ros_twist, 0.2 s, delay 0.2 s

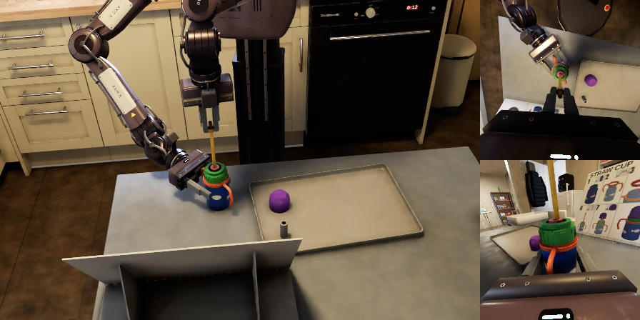R 507 -15 59, 50 86 -9, 87 -50 0, 60. L 508 -13 250, 2 0 -100, -34 94 -1, 14. Base. Camera 1483 273 974, -75 -17 -63, -18 98 -5

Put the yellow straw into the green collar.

right_twist: {linear: {x: 0.000, y: 0.000, z: 0.000}, angular: {x: 0.00, y: 0.00, z: 0.00}}
right_gripper: {position: 0.051}
left_twist: {linear: {x: 0.000, y: 0.000, z: -0.003}, angular: {x: -0.01, y: 0.00, z: 0.08}}
left_gripper: {position: 0.000}
cmd_vel: {linear: {x: 0.000, y: 0.000}, angular: {z: 0.00}}
